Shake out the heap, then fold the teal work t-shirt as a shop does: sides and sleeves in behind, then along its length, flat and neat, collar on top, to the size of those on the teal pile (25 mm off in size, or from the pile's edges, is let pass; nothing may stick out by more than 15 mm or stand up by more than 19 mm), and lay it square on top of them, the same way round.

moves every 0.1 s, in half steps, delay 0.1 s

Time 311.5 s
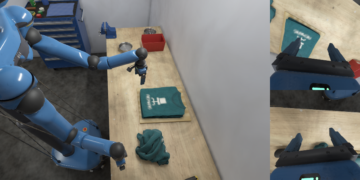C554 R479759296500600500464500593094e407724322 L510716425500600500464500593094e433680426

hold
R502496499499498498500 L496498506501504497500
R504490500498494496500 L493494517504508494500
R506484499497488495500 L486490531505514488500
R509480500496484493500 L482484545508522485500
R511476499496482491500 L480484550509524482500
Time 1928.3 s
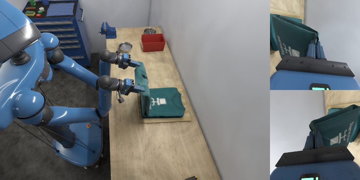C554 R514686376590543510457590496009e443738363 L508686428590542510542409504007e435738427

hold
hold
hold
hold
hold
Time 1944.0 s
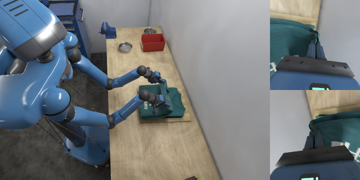C554 R563741383579561505439579497009e458753357 L560740437579561505561421503007e449751439

R514518502 L516520501
R515520499501500502500 L513518500501500502500
R515518499 L513518500
R514520502499500503500 L516518501
R514520502499500503500 L516520501499498503500
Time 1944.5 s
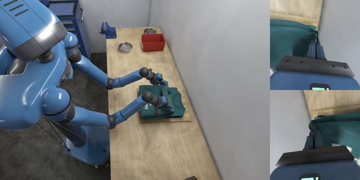C554 R568746383578562505438578497009e459752356 L564746437578563504563422503007e450751439

R515520499 L516520501
R515520499501500502500 L516520501501500502500
R516518501 L514518502
R516518501 L514518502499500503500
R518518500498500501500 L516518501
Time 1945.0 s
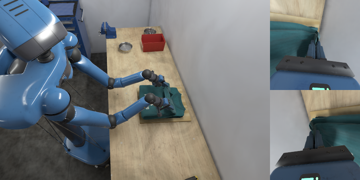C554 R572752384577564505436577497009e461751356 L569752437577564505564423503007e452749439

R518516500 L518516500500500500500
R518516500 L518518500
R515518499 L516518501
R513514500 L513512500
R509508500 L509508500
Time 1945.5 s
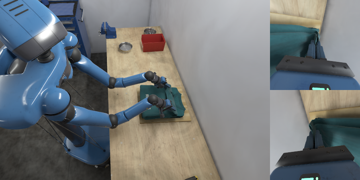C554 R577757384577564504436577496009e463750356 L574757437576564505564424504007e454747440

R504504500 L504504500
hold
hold
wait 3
R503500501 L503500501
R504500500 L505502502
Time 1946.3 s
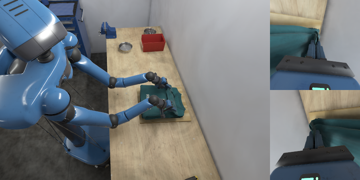C554 R578758384577564504436577496009e463749356 L575758437576564505564423504007e455747440

R509502500 L507502501
R509504500 L507502501
R509504500 L510504502
R509504500501500502500 L510504502
R509502500 L507502501
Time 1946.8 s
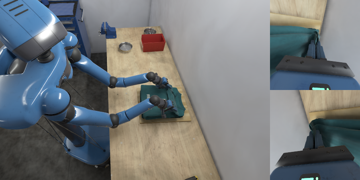C554 R580759384577564504436577496009e464748357 L577759438576564505564424504007e456746440

R506502499 L505502502
hold
R502500499 L502500499
hold
hold
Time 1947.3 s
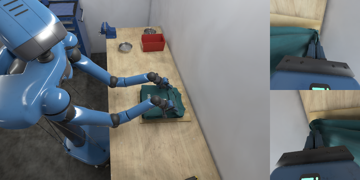C554 R582759384576565505435576496009e466747357 L578759438576564505564423504007e457745440

hold
hold
hold
R501502502
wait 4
R504500498 L504502500
R506502499 L507502501
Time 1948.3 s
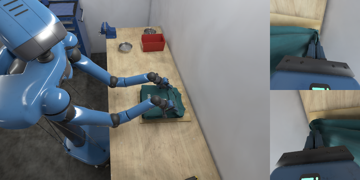C554 R582759384576565505435576496009e466747357 L579759438576564505564423504007e457745440

R508502498 L507502501
R508502498499500498500 L507504501
R506504499 L507504501499500498500
R506504499500500500510 L507502501499500498505
R504502500500500500504
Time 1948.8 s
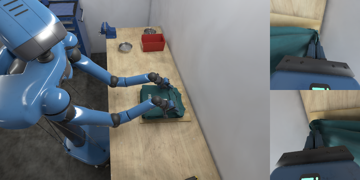C554 R584760384576564505436577496009e467746357 L581760438577564504564423504007e458744440

hold
hold
R502500499
hold
R500498500500500500512 L500500500500500500513
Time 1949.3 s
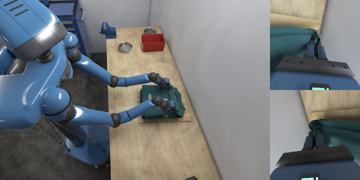C554 R584760384577564505436577496013e467746357 L581760438577564504564423504013e459744440

hold
hold
hold
hold
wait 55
R502498499 L504498500
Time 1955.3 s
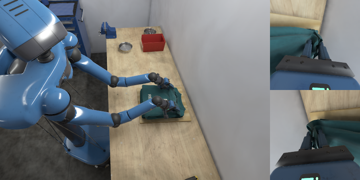C554 R584760384577564505436577496025e467746357 L581760438577564504564423504026e459744440

R507498501500500500505 L509498500500500500504
R512498501 L513496500
R516498501500500500507 L516498501501500502507
R518496500 L516498501
R518498500500502500503 L518496500500500500510
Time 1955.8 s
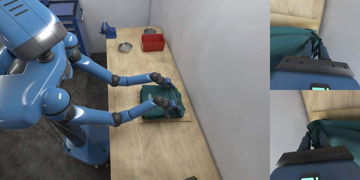C554 R587760385577564505436577496032e469744357 L584760438576564505564423504032e461741440

R519496502 L518496500
R519498502500500500503 L519496502
R518498500 L517498503
R516498501 L516496501500500500504
R514496502 L515496499
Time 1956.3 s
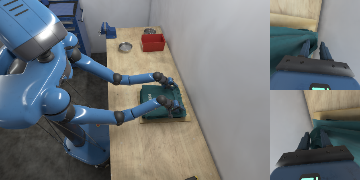C554 R592759385576564504436577496038e473740358 L589759438576564505564423504040e465736440

R512496501 L511498499
R504500500
L500500500
hold
hold
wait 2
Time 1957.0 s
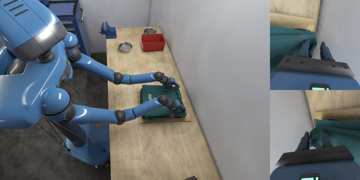C554 R594759385577564504436577496038e475738358 L591759438576564505564423504040e467734440

hold
hold
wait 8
R496486500 L496486500501500502500
R491470500501500502500 L491472500
R482458500502500508500 L481458498499502507500
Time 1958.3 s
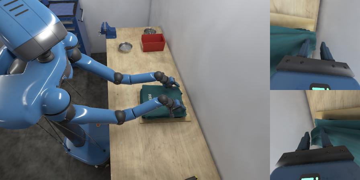C554 R594757385576564504436577496038e475738358 L591757438576565505565424504040e467734440

R472450498502498513497 L472452498497502512496
R466448499503498516500 L466448499496500515500
R463452498503500521496 L461452497494500519494
R459456498502500521500 L456454497494500521500
R453458499503498521500 L454456498495502522500
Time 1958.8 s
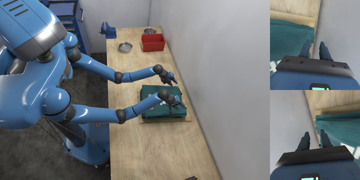C554 R585744385567574507426567498036e477735359 L582744438567574502574433506034e469732440

R448460499504498522500 L448458499495502522500
R443460497502500523495 L444458499493500521496
R438464497502500523500 L439462498493500521500
R437468498503498521500 L437468499494502521500
R445476498502498517500 L446476499495502518500
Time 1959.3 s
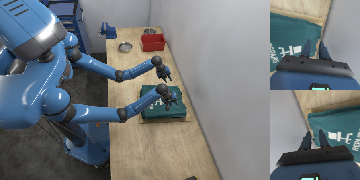C554 R570734384550586510414551498029e479732359 L567734437551586497586449508030e471729441

R461484497502500513500 L460482500498500514500
R479494499502500508500 L478492500
R493498499500500504500 L494498501499500503500
hold
hold
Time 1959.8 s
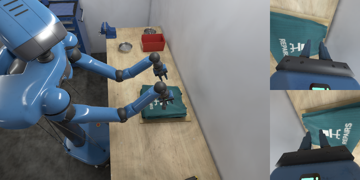C554 R563731384543589511410544498029e480731359 L560731437544589495589456509030e471728442

R498506487503500501504 L491504513496500502503
R495512471506500504512 L485512528495500503512
R494524456507500505500 L477522540491500504500
R493532450508500507519 L473530549490502507521
R492536451511500508500 L473536549488502508500
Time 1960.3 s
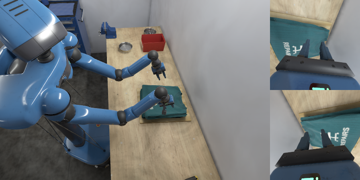C554 R562735376541590515409541500048e479733355 L556734444542590490591459511044e469731446

R489540459511500508509 L474540542487502506509
R489544463511498508500 L476542534489502505500
R488546470511498508511 L476546529488502508510
R484548477511498513500 L477550522488502512500
R483552484511496517511 L478554515487504515512
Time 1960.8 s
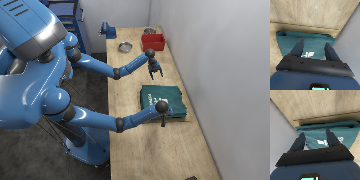C554 R559747366533591524406533503070e476740345 L549746454535591479594467513070e464737455

R483560488511494519500 L478558509486506518500
R482564491512494521503 L479562508485506520503
R484564494509494522500 L486564503489508523500
R487560500504492522500 L488560499494508523500
R492548502501494520500 L492548497497506517500
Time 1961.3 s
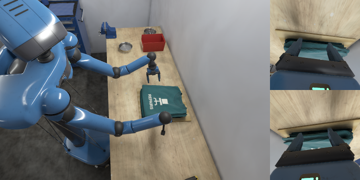C554 R554764364513593534401514500085e474742340 L544763456515593467599487510085e462738459

R494534501500496513500 L495534498499504512500
R496516502499498507500 L496516497501502506500
L497504499
hold
hold
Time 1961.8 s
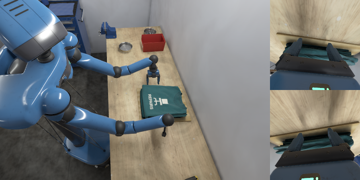C554 R553770364503594534400505497085e476740340 L543770455507594466600495507085e464736459

hold
R499504503 L501502497
R498506505 L501506493
R497508508500498500500 L500508491
R497508508 L501508493
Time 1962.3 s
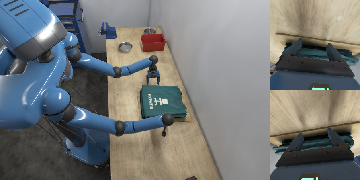C554 R553771365503594534400505497085e475741340 L543771455507594466600495507085e464737458

R497506508499500498500 L503506492
R499502507 L502502490500502500500
R500500509 L500500491
R500498509 L500498491
R497498508 L502498490
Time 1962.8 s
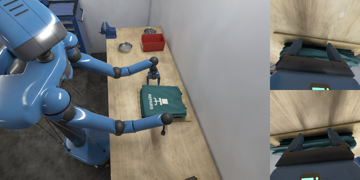C554 R553772367504594534400505497085e475742342 L544772452507594466600495506085e464737457

R497498508 L502498490
R498500510 L500500491
R500498509 L500500491
R500498509 L500498491
R498498510 L500498491
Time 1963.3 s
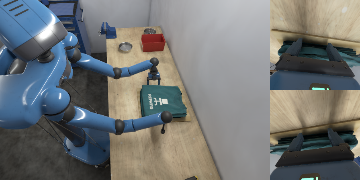C554 R553772370504594534400505497085e474742343 L544772450507594466600495506085e464737456

R497500508 L499498489
R497500508 L501498488
R497498508 L502498490
R499498507 L500498491500500500500
R500500500500500500500 L500500500
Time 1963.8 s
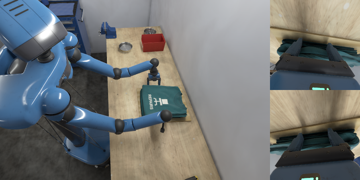C554 R552772371504594533400505497085e474742344 L544772448507594467600495507085e464737455

R500498500502498499500
R498498501
hold
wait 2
R500498496 L497496504
R500496491 L496494511
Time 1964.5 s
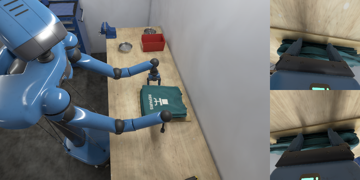C554 R552772371504594534400506497085e474742343 L544772448507594466600495507085e464737455

R501494484501498502500 L497494517
R502494481 L497494521
R503492479 L497494521
R501492479 L497492521
R500494482 L495494518
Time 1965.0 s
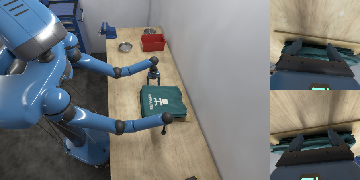C554 R553771367503594534400505496085e475741341 L544771453507594466600495507085e464736457

R501496488 L497496512
R501498493 L499498507
hold
hold
hold
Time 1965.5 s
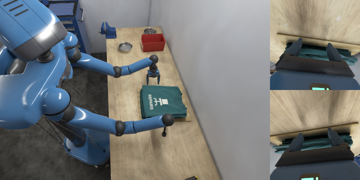C554 R553770364503594534400505496085e476741340 L543770456507594466600495507085e464736459

R500490500504506503500 L501490502496494502500
R504480498508512507497 L504480503491488504497
R509468496512518510500 L507468505486482509500
R511462495515524513500 L510462506484478512500
R510464497518526514500 L512464505484474512500
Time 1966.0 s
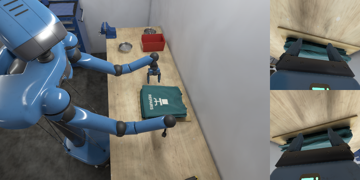C554 R555764363501591542400497510082e479737338 L545764457506591458598503520085e467732462

R510468497518526514496 L511468504483474511500
R512474501515526513500 L512474501483474511495
R511478504515526513500 L512478501481474511493
R511480504518526514500 L513480500481474511500
R512482503518526514496 L513482500483474511500
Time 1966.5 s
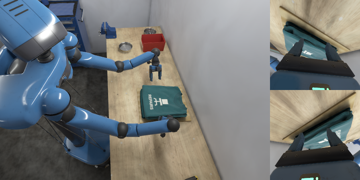C554 R558757364502584554406483530078e481735335 L548757457508584447590517540075e469727466

R511484504515526513500 L513484498484474512500
R510484502515526513500 L513484498484474512496
R512484503518526514500 L515484499483474511500
R512486503518526514495 L513486500481474511500
R511488504515526513500 L513486500481474511500
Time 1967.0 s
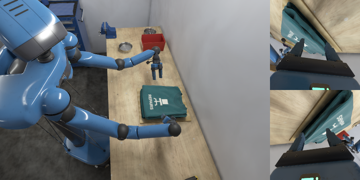C554 R561753365507574566421463550069e481734331 L552753457514575435573536558071e470724469

R511490504515526513500 L514488497483474511496
R512492503518526514500 L515490499483474511500
R512492503518526514496 L513494500483476511500
R512494503515526513500 L513496500484474512500
R512496503515526513500 L513496498482474513496
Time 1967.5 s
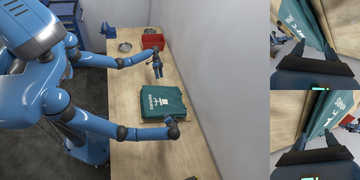C554 R564751365515566574439447559065e480735330 L556750457522566429555552565067e469724471

R511498504515526513500 L513496498481474511500
R511498504517526512496 L513498498483474511500
R510498502518526514500 L513498498483474511500
R508498503516526514500 L513498498483474511496
R509500505515526513500 L514500497483474511500
